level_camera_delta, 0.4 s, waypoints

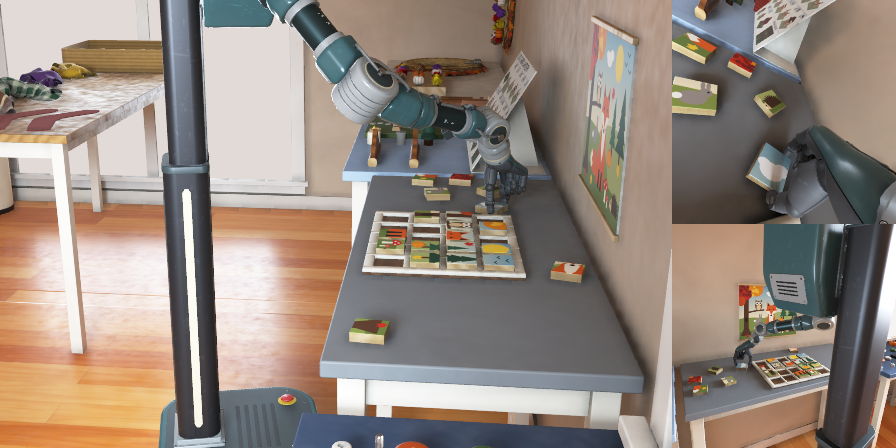R 359 570 1892, -1 100 1, 59 0 80, 33, tips 15 14 124, 15 79 125, 6 44 74, -10 40 65, -21 39 59. Base. Camera 589, 0 31 95, 100 0 0

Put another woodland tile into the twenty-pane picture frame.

R500474495500501500485t500510499i501489499m500500495r500500496l501501496 B500499500
